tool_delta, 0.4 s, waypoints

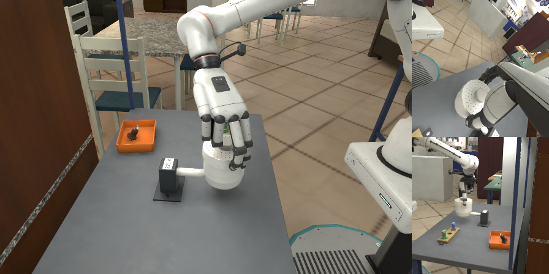R 60 408 579, 0 100 0, 40 0 -92, 111, tips 22 -1 176, 33 131 178, 9 132 178, -14 57 94, -30 56 85. Base. Camera 563, 1 55 84, 100 -3 0

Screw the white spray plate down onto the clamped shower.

R500500501500501500481t501544499i499484502m500485499r500500496l500500496 B500500500
